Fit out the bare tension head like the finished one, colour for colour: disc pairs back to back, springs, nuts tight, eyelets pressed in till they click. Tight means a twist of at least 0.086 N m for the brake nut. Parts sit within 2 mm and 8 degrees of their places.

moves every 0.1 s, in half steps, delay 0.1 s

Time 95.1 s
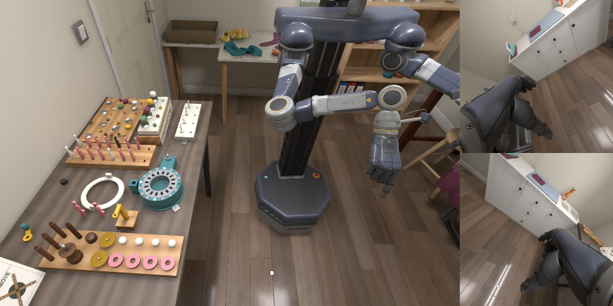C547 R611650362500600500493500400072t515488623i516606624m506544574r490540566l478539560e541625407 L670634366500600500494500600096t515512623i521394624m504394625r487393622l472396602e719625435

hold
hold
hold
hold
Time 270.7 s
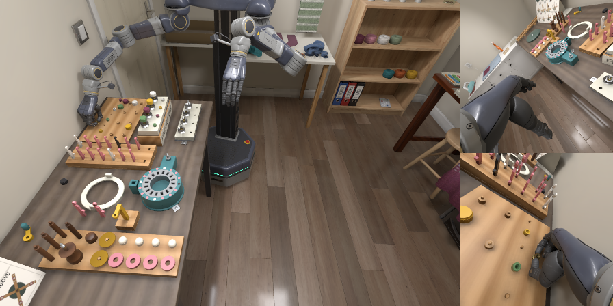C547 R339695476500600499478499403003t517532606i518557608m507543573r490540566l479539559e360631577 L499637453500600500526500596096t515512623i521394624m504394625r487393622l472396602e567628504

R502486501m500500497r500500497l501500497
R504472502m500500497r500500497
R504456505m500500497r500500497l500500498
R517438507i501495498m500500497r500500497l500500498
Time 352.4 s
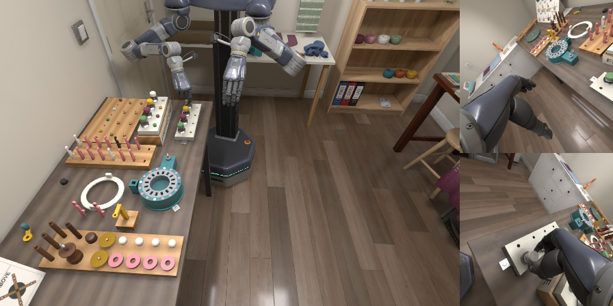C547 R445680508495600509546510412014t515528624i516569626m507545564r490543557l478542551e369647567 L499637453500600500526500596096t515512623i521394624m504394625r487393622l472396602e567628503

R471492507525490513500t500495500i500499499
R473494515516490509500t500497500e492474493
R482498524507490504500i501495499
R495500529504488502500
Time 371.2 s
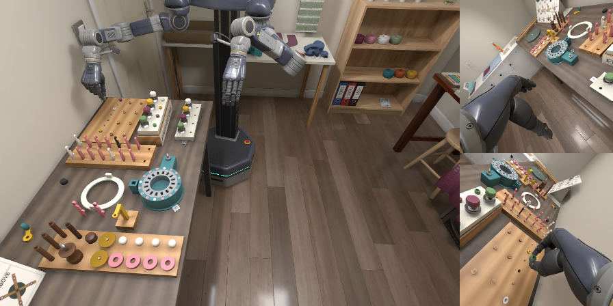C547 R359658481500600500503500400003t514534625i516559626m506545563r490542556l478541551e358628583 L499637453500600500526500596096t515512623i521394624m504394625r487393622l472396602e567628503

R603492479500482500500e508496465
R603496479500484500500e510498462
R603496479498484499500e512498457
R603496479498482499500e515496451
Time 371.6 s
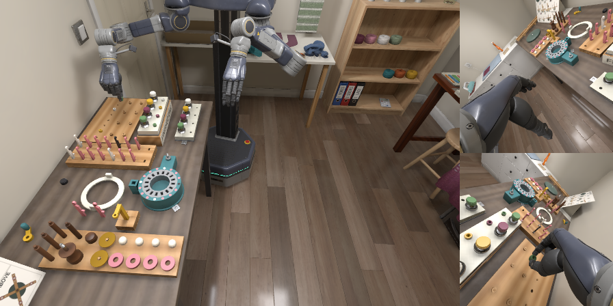C547 R382656476500600500516500401003t515534625i516559626m506545563r490543556l478541551e359626575 L499637453500600500526500596096t515512623i521394624m504394625r487393622l472396602e567628503

R603496479501482498500e518498451
R603496479501482498500e523492442
R603494479500482500500
R603496479498482499500
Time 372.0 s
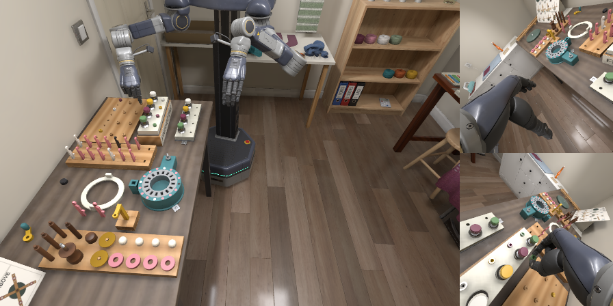C547 R404656471500600501529501404003t515534625i516559626m506545563r490543556l478541551e363625565 L499637453500600500526500596096t515512623i521394624m504394625r487393622l472396602e567628503

R603494479498484499500
R601496478500484500500e538488439
R601496478500482500500e543484439
R603496479498482499500e549492440
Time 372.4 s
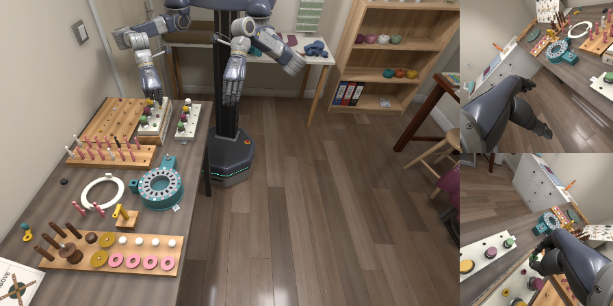C547 R427655465500600501542500409003t515534625i516559626m506545563r490543556l478541551e370623552 L499637453500600500526500596096t515512623i521394624m504394625r487393622l472396602e567628503

R600504480498482499500e551498444
R595520481498482499500e554506448
R579544484500484500500
R553572490500484500500
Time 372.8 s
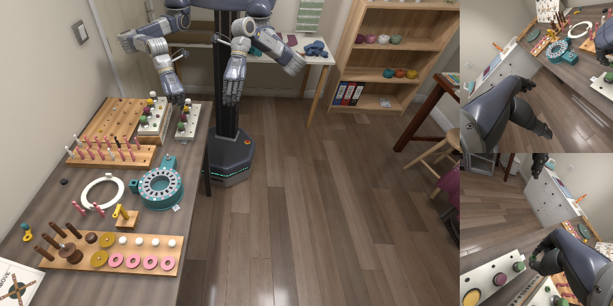C547 R449658461500600500554500416003t515534625i516559626m506545563r490543556l478541551e381622540 L499637453500600500526500596096t515512623i521394624m504394625r487393622l472396602e567628503

R527592497498482499500
R507598499498482499500e511552506
R501586503498486499500
R498564504498490499500
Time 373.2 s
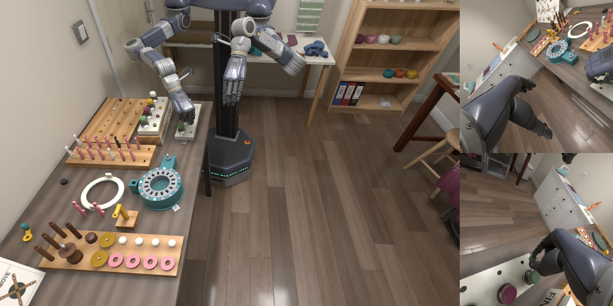C547 R454678459500600500564500423003t515534625i516559626m506545563r490543556l478541551e387632538 L499637453500600500526500596096t515512623i521394624m504394625r487393622l472396602e567628503

R498540504
R501518503
R499504502
hold
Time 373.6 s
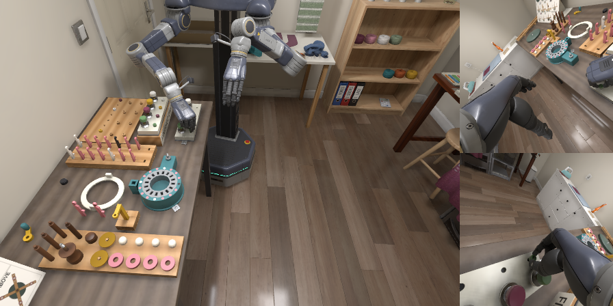C547 R454686459500600500567500426003t515534625i516559626m506545563r490543556l478541551e387638539 L499637453500600500526500596096t515512623i521394624m504394625r487393622l472396602e567628503

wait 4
R498498504
hold
hold
hold
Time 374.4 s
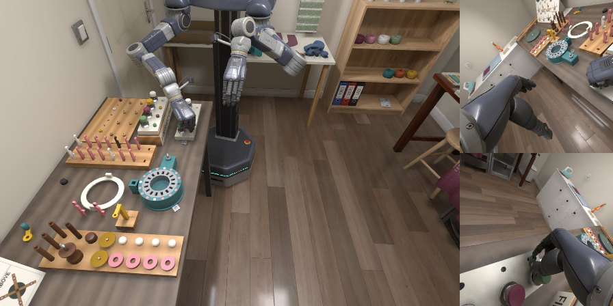C547 R454686459500600500567500425003t515534625i516559626m506545563r490543556l478541551e387638539 L499637453500600500526500596096t515512623i521394624m504394625r487393622l472396602e567628503

R504504502512498511500
R505508498522498519500
R506504497516500516500
R504502500507502508500
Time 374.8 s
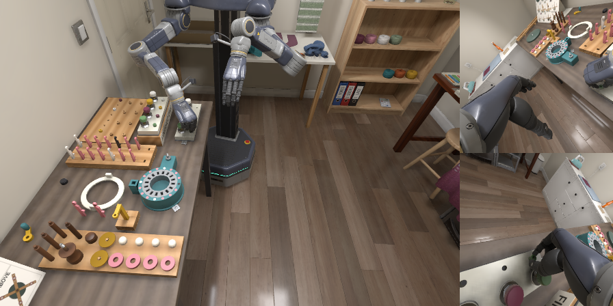C547 R454687459492599510567513427003t515534625i516559626m506545563r490543556l478541551e392635535 L499637453500600500526500596096t515512623i521394624m504394625r487393622l472396602e567628503

R502502501503500504500
R500500500500500500500
R499500502497500496500t504513496
R498500504492500493500
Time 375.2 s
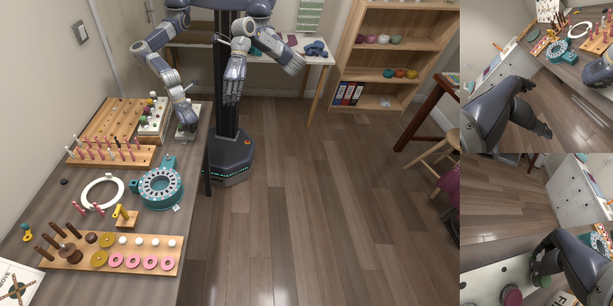C547 R455687459490599511566515427003t515534625i516559626m506545563r490543556l478541551e395633533 L499637453500600500526500596096t515512623i521394624m504394625r487393622l472396602e567628503

R497500505489500491500
R496500507486500488500
R495500509488500489500e476516523
R494500506491500491500
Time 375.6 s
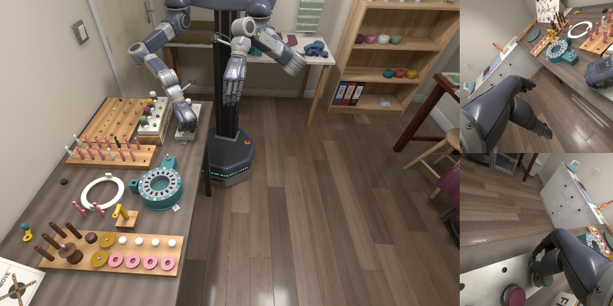C547 R454688459497600503567504426003t516534625i516559626m506545563r490543556l478541551e390637537 L499637453500600500526500596096t515512623i521394624m504394625r487393622l472396602e567628503

R497500505
R500500504498500499500
Rt501513496
hold
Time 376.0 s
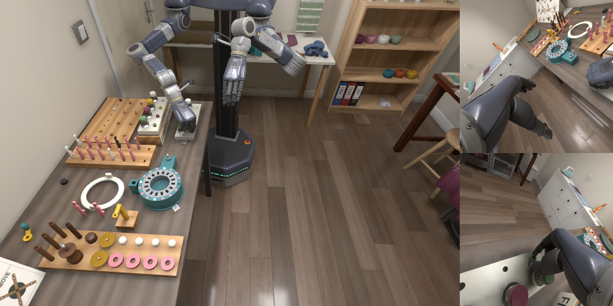C547 R454688460500600500567500426003t516534625i516559626m506545563r490543556l478541551e388639539 L499637453500600500526500596096t515512623i521394624m504394625r487393622l472396602e567628503

hold
R499502502
R499506502
hold
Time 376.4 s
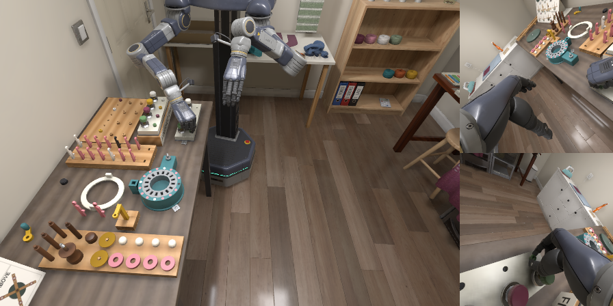C547 R454688459500600500567500426003t516534625i516559626m506545563r490543556l478541551e388639539 L499637453500600500526500596096t515512623i521394624m504394625r487393622l472396602e567628503

hold
hold
Rt501507498i501493498
Rt501500500i500499500
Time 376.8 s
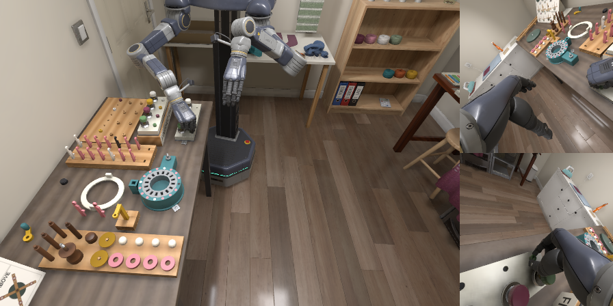C547 R454689459500600500567500426003t516534625i516559626m506545563r490543556l478541551e388639539 L499637453500600500526500596096t515512623i521394624m504394625r487393622l472396602e567628503

Rt500499500i500502500
Rt500498500i500503500
Rt500497500i499504500
Rt500493499i499508499m500500502r500499502l500499501
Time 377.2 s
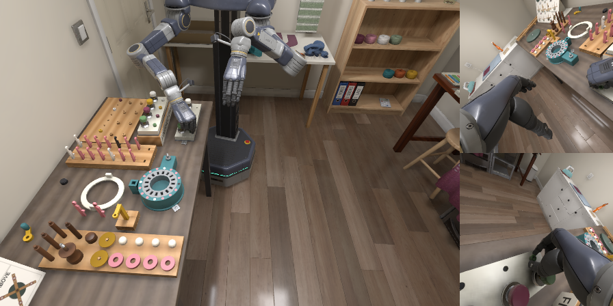C547 R454689460500600500567500426007t515531625i516561626m506545563r490543556l478541551e388639539 L499637453500600500526500596096t515512623i521394624m504394625r487393622l472396602e567628503

Rt500495500i499508499m500498507r500497503l501497503
Rm500499504r500498506l500498505
Ri500501500m500499506r500499504
Rt500501500i500498500m500500505l500500502
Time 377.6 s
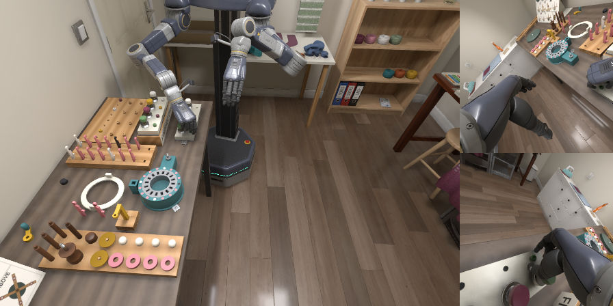C547 R454689459500600500567500426016t515526625i515569625m506544568r490540560l478539555e388639539 L499637453500600500526500596096t515512623i521394624m504394625r487393622l472396602e567628503

Rm500500505r500500502l501500502
hold
R501490503i500499500m500500502r500500502l501500502
R501478503r500500502l500500502
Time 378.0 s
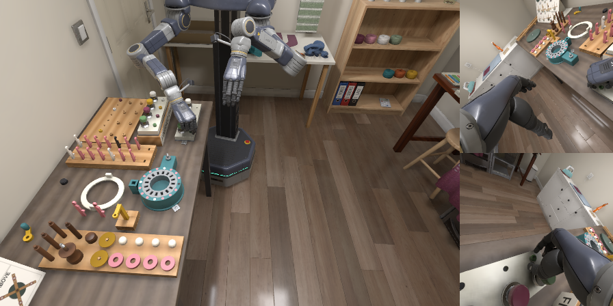C547 R454689460500600500567500426014t515527625i515567625m507544573r490540563l479539557e388639539 L499637453500600500526500596096t515512623i521394624m504394625r487393622l472396602e567628503

R499460502r500500502
R498436504r500500502
R498414504500502500500e491454491
R497402505500504500500e492446489
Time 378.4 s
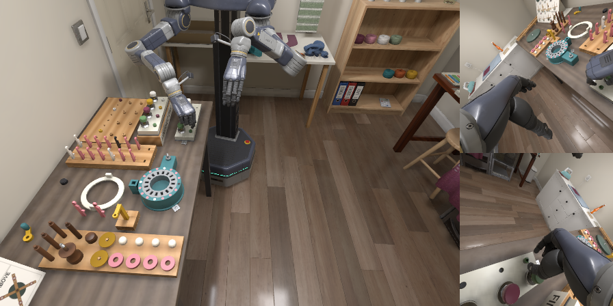C547 R454678460500600500567500426014t515527625i515567625m507543574r490540565l478539559e387636538 L499637453500600500526500596096t515512623i521394624m504394625r487393622l472396602e567628503

R481404514500506500500e484452500
R459416530500508500500e466462520
R436442542500510500500e451478539
R420472554501508498500e440496559
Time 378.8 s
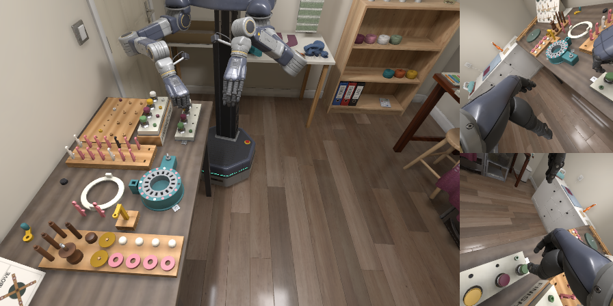C547 R448658464500600500563500422014t515527625i515567625m507543574r490540566l478539559e382625540 L499637453500600500526500596096t515512623i521394624m504394625r487393622l472396602e567628503

R411490558501508498500
R409500557500508500500
R411502558502508501500
R413502559502510501500e460516576
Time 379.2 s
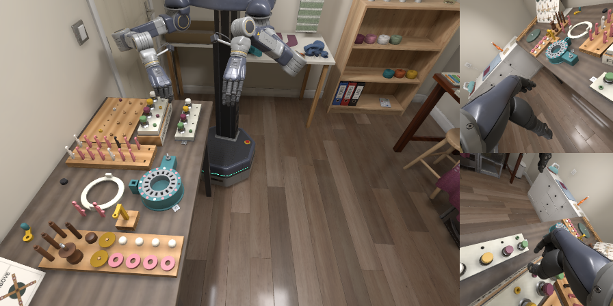C547 R428657476500600499557499418014t515527625i515567625m507543574r490540566l478539559e369626555 L499637453500600500526500596096t515512623i521394624m504394625r487393622l472396602e567628503

R413502559502510501500e462508582
R413502559500508500500
R411500558500508500500
R411500558502508501500e483514580
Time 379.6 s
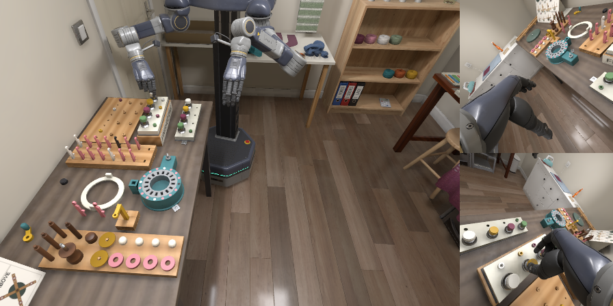C547 R409657488500600499551499414014t515527625i515567625m507543574r490540566l478539559e360630573 L499637453500600500526500596096t515512623i521394624m504394625r487393622l472396602e567628503

R414502557502508501500e489510578
R414502557502510501500e494514577
R414502557500510500500e499512572
R413502559500508500500e503510570
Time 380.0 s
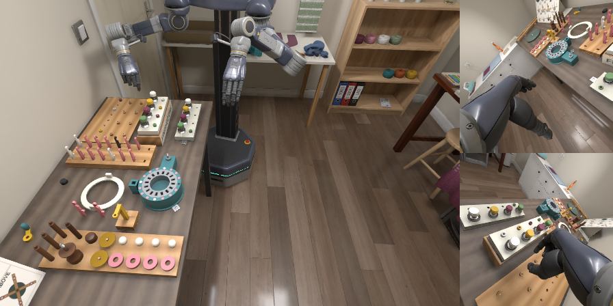C547 R389658501500600500545500411014t515527625i515567625m507543574r490540566l478539559e358633592 L499637453500600500526500596096t515512623i521394624m504394625r487393622l472396602e567628503

R411500558500508500500
R412500557502508501500
R414504557502510501500
R414508557502510501500e510502549
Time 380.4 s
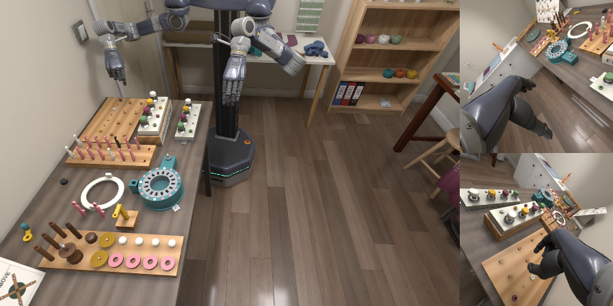C547 R369658513500600500539500408014t515527625i515567625m507543574r490540566l478539559e359636606 L499637453500600500526500596096t515512623i521394624m504394625r487393622l472396602e567628503

R423526553500508500500e513508543
R436554542500508500500
R457576529500510500500
R481590514502510501500
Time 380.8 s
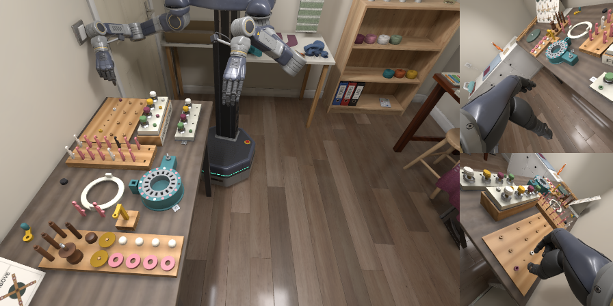C547 R353667524501600500533499406014t515527625i515567625m507543574r490540566l478539559e363640616 L499637453500600500526500596096t515512623i521394624m504394625r487393622l472396602e567628503

R494584506501508503500e522540510
R501566503e517528507
R504540502500502500500
R504518502
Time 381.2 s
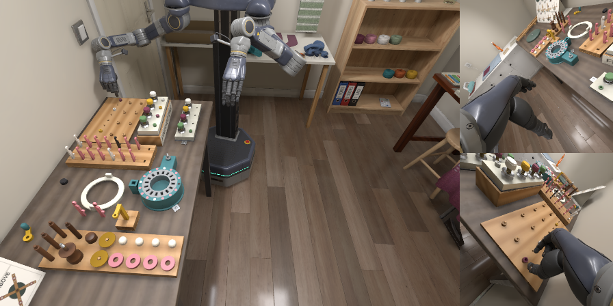C547 R351684525500600500528500404014t515527625i515567625m507543574r490540566l478539559e368649619 L499637453500600500526500596096t515512623i521394624m504394625r487393622l472396602e567628503

R502504501
hold
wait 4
R504498500
hold
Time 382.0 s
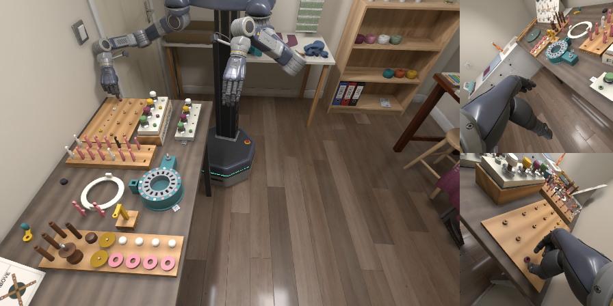C547 R351685525500600500528500404014t515527625i515567625m507543574r490540566l478539559e368650619 L499637453500600500526500596096t515512623i521394624m504394625r487393622l472396602e567628503

hold
hold
R501516503
R503532504
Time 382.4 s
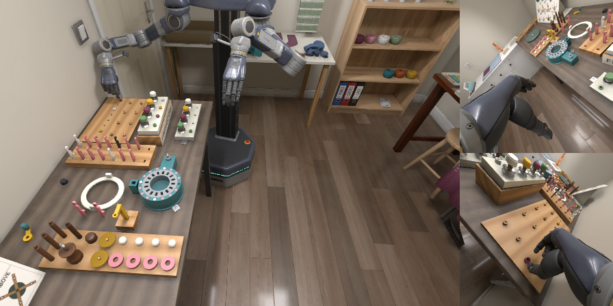C547 R352686525500600500528500404014t515527625i515567625m507543574r490540566l478539559e368650619 L499637453500600500526500596096t515512623i521394624m504394625r487393622l472396602e567628503

R504532502
R502522501
R502510501
hold
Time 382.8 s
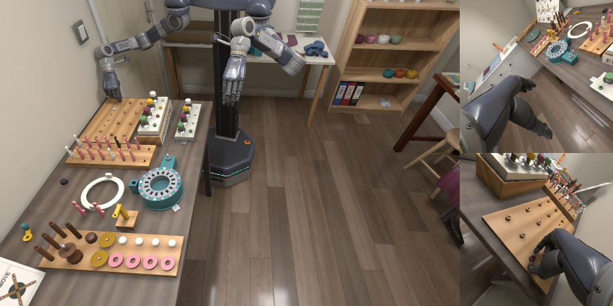C547 R352692525501600500528500404014t515527625i515567625m507543574r490540566l478539559e370654619 L499637453500600500526500596096t515512623i521394624m504394625r487393622l472396602e567628503

hold
Rt500506500i500495500
hold
Rt500507500i500494500
Rt500508499i501495500
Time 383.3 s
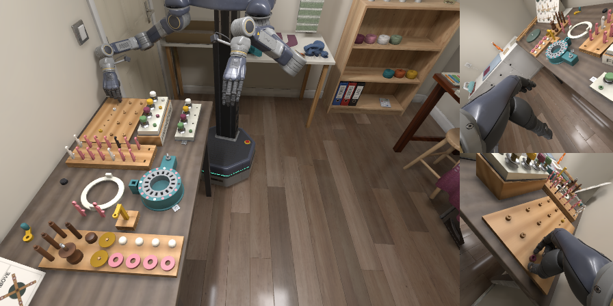C547 R352692525500600500528500404011t515528625i515564626m507543574r490540566l478539559e370654619 L499637453500600500526500596096t515512623i521394624m504394625r487393622l472396602e567628503

Rt500509499i501495500
Rt500508499i501494500
Rt500505499i500498500
Rt501508498i501495498m500500499
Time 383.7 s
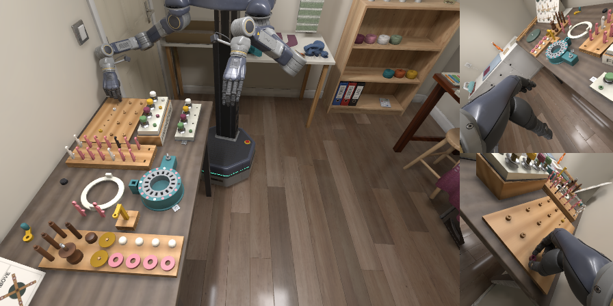C547 R352692525500600501528500404004t515532626i516559626m507544574r490540566l478539559e370654619 L499637453500600500526500596096t515512623i521394624m504394625r487393622l472396602e567628503

Rt501512496i501491496m500500497r500500497l501501498
Rt502515495i502488495
R502500501m500500497r500500497l501501497
R502496501m500500497r500500497
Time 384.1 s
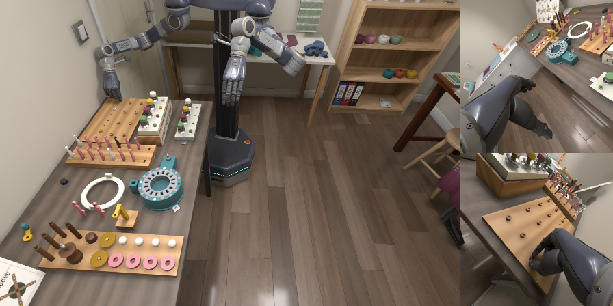C547 R352692525500600500528500404003t515533625i516558625m507544572r490540564l479540557e370654619 L499637453500600500526500596096t515512623i521394624m504394625r487393622l472396602e567628503

R502490501m500500497r500500497l500500498
R500486500m500500497r500500497l500500498
R501476503
R501460503t501513496m500500497r500501497l500501498e487478502
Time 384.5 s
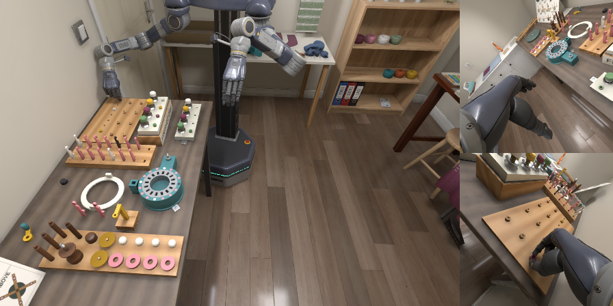C547 R352690525500600500528500404002t515534625i516559625m507544568r490540560l479540555e370653619 L499637453500600500526500596096t515512623i521394624m504394625r487393622l472396602e567628503

R501438503e481466501
R502416501m500500497l500501498e477458496
R508402498499498502500m500500497r499501498l500501498e474452490
R518396492500494500500e470446484
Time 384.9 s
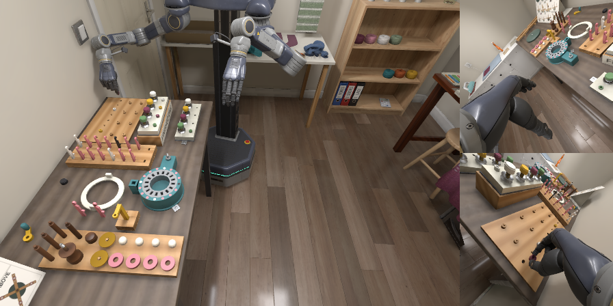C547 R352678525500600500528500404002t515534625i516559625m507544565r490541558l478541552e366646619 L499637453500600500526500596096t515512623i521394624m504394625r487393622l472396602e567628503

R541408484500492500500
R567434470500492500500m500501499r500502499
R586462460500492500500
R598482455500492500500e486486458
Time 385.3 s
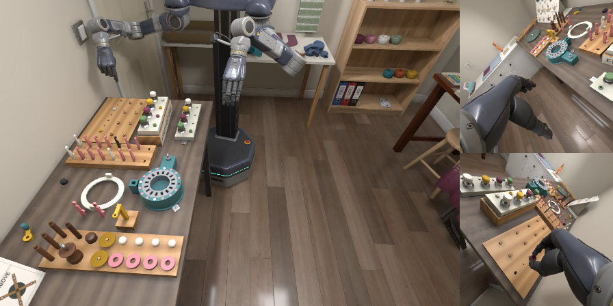C547 R360659521500600500533500405002t515534625i516559625m507544563r490542556l478542551e361637614 L499637453500600500526500596096t515512623i521394624m504394625r487393622l472396602e567628503

R600492455500492500500e487486454
R600496455500492500500e489490446
R598496454498492499500e491492438
R598498454498492499500e494486428
